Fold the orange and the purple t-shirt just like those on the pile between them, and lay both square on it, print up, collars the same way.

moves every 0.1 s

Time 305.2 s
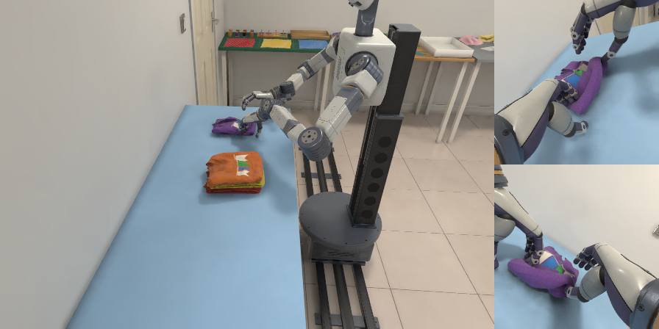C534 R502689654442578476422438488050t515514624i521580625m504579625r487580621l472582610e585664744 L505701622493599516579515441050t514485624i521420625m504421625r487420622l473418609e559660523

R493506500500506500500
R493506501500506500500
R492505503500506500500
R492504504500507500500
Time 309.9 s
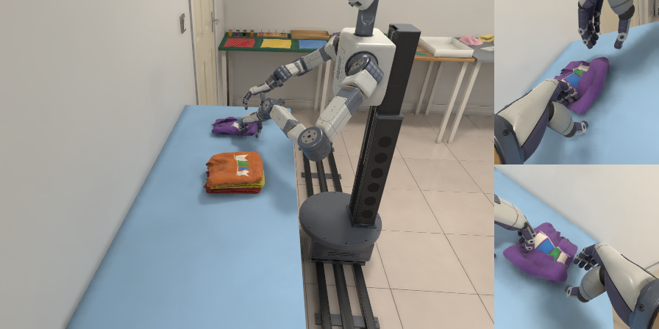C534 R507687660481597488402481497050t515514624i521580625m504579625r487580621l472582610e576659743 L505701622493599516579515441050t514485624i521420625m504421625r487420622l473418609e559660523

R500499484501494487500 Lm501500501
R499500487501495489500
R498501489501496491500
R498504491502498492500
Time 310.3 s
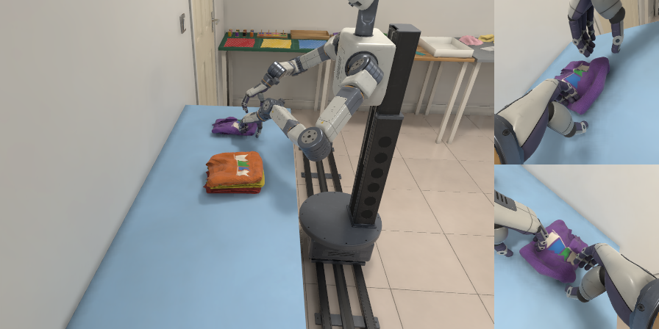C534 R507688655497599488401496491050t515514624i521580625m504579625r487580621l472582610e569658738 L505701622493599516579515441050t514485624i521420625m504421626r487420622l473418609e559660523

R498506491502498493500 Lm500500499
R499508494501498495500
R499509497500499497500
R500510499
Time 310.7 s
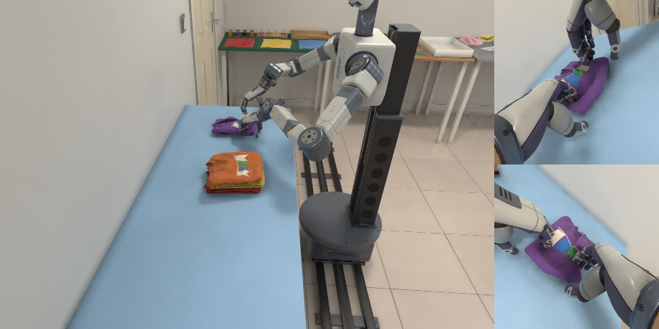C534 R507691653504599490401503489050t515514624i521580625m504579625r487580621l472582610e566658735 L505701622493599516579515441050t514485624i521420625m504421625r487420622l473418609e559660523

R500511500
R500511500 Lm499500500
R500511500
R500510500
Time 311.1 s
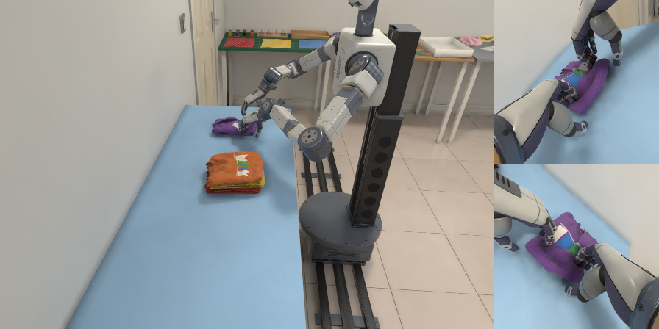C534 R507696653504599490401503489050t515514624i521580625m504579625r487580621l472582610e567660734 L505701622493599516579515441050t514485624i521420625m504421625r487420622l473418609e559660523

R500508500
R500506500
R500505500e499498501
Re499498501
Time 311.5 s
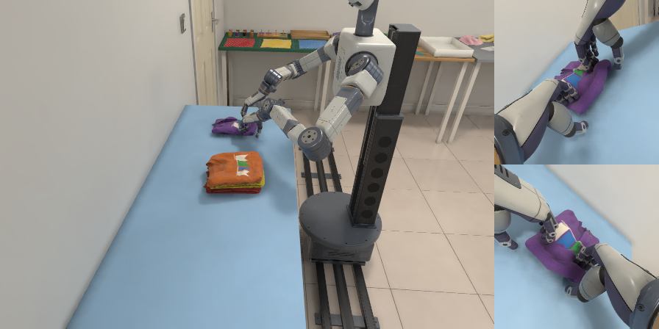C534 R507698653503599490401502489050t515514624i521580625m504579625r487580621l472582610e568661734 L505701622493599516579515441050t514485624i521420625m504421625r487420622l473418609e559660523

hold
Lm501500501
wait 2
R499501499t500503500i500499500m500499500r500494500l500494500 L499501501t501497500i500501500m500501500r500506500l500506500
R497501499500500501500t500508500i500496500m500498500 L498501502501500501500t501492499i499504500m500502499
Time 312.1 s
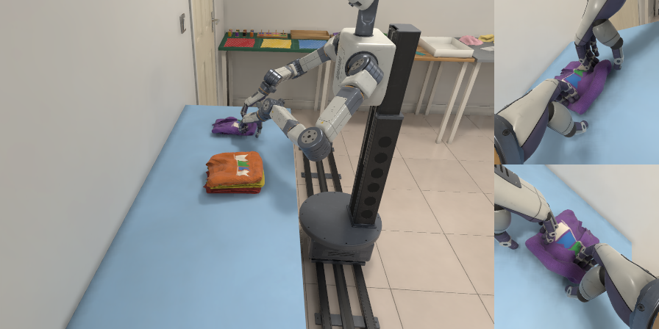C534 R506698653503599490401502489049t515515624i521579625m504579625r487578622l472580610e568661734 L505701622493599516579515441049t515485624i521420625m504421626r487421622l473420609e559660523

R496501499t500502500i500499500m500499500 L497501502501500502500t501498500i500501500r500505500
R497501499t500506500i500496500m500498500r500497500l500498500 L497501502501500502500t500494499i500504499m500503499r500503500l500503500
R497500499t499500500i500499500m500499500l500498500 L497500502501500502500t500499500i500505500m500504500r500501500l500501500
R497500499t500505500i500497500m500499500r500498500 L498500501502500502500t500497500m500504500r500503500l500502500
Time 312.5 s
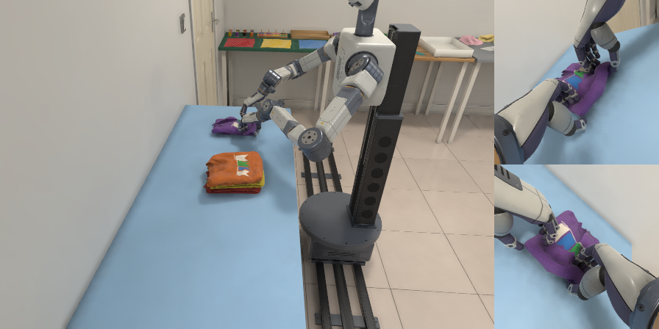C534 R505698652503599490401501489040t515520624i521576625m504576625r487573621l472575610e567661734 L503701623490598517579518441038t515479624i521426625m504426625r487427622l473425609e559661523

R497500500t500503500i500496500m500496500r500498500l500498500 L498500501t500498501i500503501m500504501
R497500500500500499500t500504500i500495500m500495500r500496500l500496500 L498501501502500502500t500497500i500504500m500504500r500504500l500504500
R496500500t500503500i500495500m500495500 L498501502502500502500t500497500i500505500m500504500
Rt500504500i500495500m500496500r500496500l500496500 L499501501502500502500t500496500i500503500m500501500r500504500l500505500
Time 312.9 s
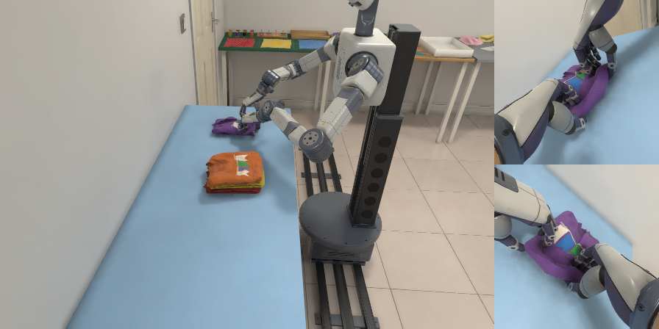C534 R504698652504599490401502489030t515525624i521570625m504570625r488569621l472571610e566661733 L502701624488597520578522442030t515476624i521431625m504430625r487431622l472429609e560661523

R497500500i500495500m500496500 L498501501502500503500t500491498i500505499m500502500r500504500l500504500
R497500500t500504500i500495500m500496500r500496500l500496500 L498501501502500504500t501485496i500508498m500504499r500504500l500504500
R497500500t500504500i500496500m500496500 L498500501502500504500t501486496i500508498m500504499r500503500l500503500
R497501499500500499500t500503499i500498499m500499500r500496500l501495500 L499500501503500504500m500503499r500502500
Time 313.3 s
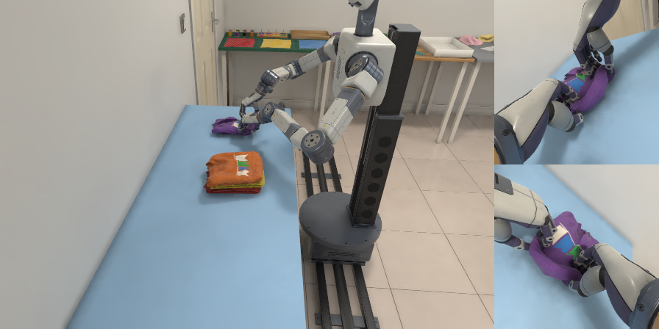C534 R503698652504599490401502489021t515529624i521564625m504565625r488564621l472566610e566660733 L502701624483596523577528443010t516462621i521438624m504434624r487436622l472434609e562663523

R497500499t500509498i500495499m500498500r500496500l501495499 L499500501504500505500t500495499i500504499m500503500r500502500l500502500
R497500500t501514496i499493498m500497499r500496500 L499501501504500505500r500502500l500502500
R498500500t501513496i499493498 L499501501504500505500t500496499i499504499m500502500r500502500l500502500
R498500500500500499500t501509497i500495499m500497499r500498500l500499500 L499501501503500505500t500496499i499505499m500502499r500502500l500503500
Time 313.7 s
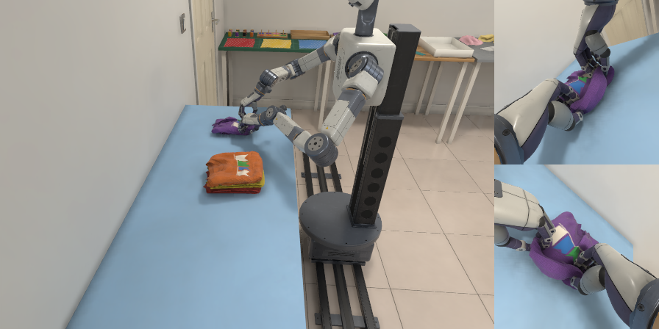C534 R502698652504599490401503489008t516539622i520560624m504563624r488560622l473562609e565660732 L501701625476593528575536444007t516460621i521439624m504437624r488439622l472436609e566665522

Ri500495499 L500501500502500503500t500496499r500502500
Lm500502500
Rt500507498i500495499m500498500r500498500l500498500 L500500500t501495499r500501500
Ri500494499 Li500505499m500502500r500501500l500501500
Rm500498500 Lm500502500r500501500
Rt501508498m500497500r500498500l500499500 Lt500494499i500506499m500503500r500502500l500502500
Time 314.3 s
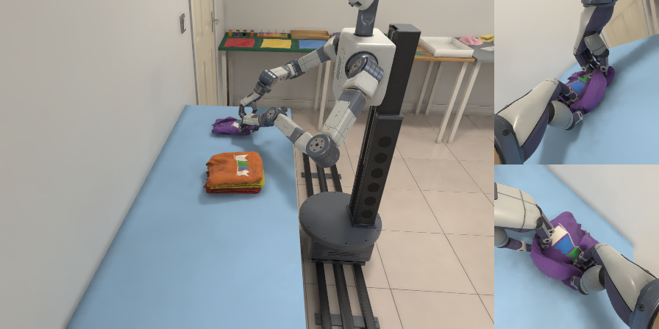C534 R501698652505599490401504489006t516539622i521559625m504561625r487557622l473559609e565660732 L501701625475592530574538445005t516460622i521440625m504439625r488442622l472440609e567666522

Ri499493497m500497499l500499500
Rt501509497m500497499r500498500l500498500 Lt501493498i500507498m500503499r500502500l500502500
Rt501510497i500492498m500497499 Lt501492497i500508498m500504499r500502500l500502500
Lr500502500
Rr500499500
Rm500496499r500498500l500499500
Rt500511496i499491497 Li499508497r500501500l500501500
Rl500499500
Rl500499500
Lm500503499
hold
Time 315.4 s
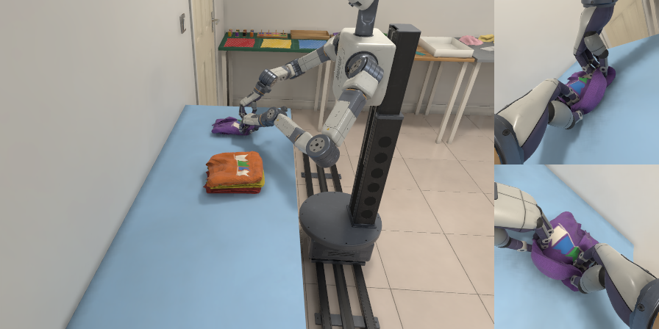C534 R501698652505599490401504489005t516539623i521559625m504559625r487554622l472556609e565660732 L501701625474592530574538445004t516460622i520440625m504440625r487445622l472443609e567666522

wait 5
R500499500 L499499500
R500498500 L499497500500499499500
R499496500500499501500 L499494500
R499494501 L499492500499498498500m500503499
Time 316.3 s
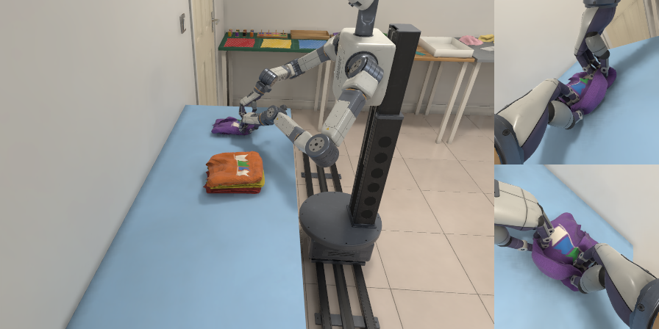C534 R501698652505599490401504489005t516539623i521559625m504559625r487554622l472556609e565660732 L501700625475592529575538445004t516460622i520440625m504440625r487445622l472443609e566666522

R499492501499498502500 L498490500499498498500
R499491501 L498488500499498497500t501491497
R498489501499498502500 L497485499499497497500i500508498
R498487501499498502500 L497484499499497497500
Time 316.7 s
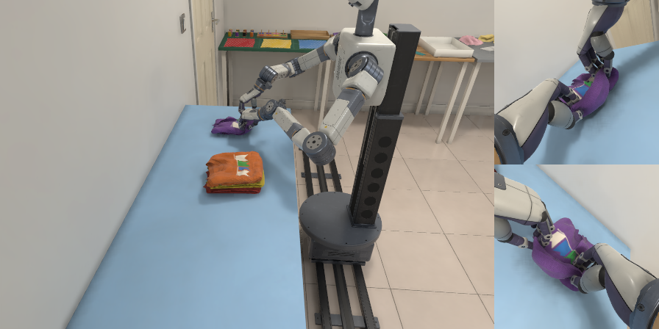C534 R500693652502599488401501486005t516539623i521559625m504559625r487554622l472556609e565659733 L500694625478594527579533448004t516459622i521440625m504441625r487445622l472443609e564664523

R498485502499498502500 L497483500499497497500m500503499r500501500
R497484502499498502500 L496481500499497496500i500509497l500501500
R497484501499498502500 L496481500499497496500t501490497e487489502
R496483501499497501500 L495481499499498496500m500503499
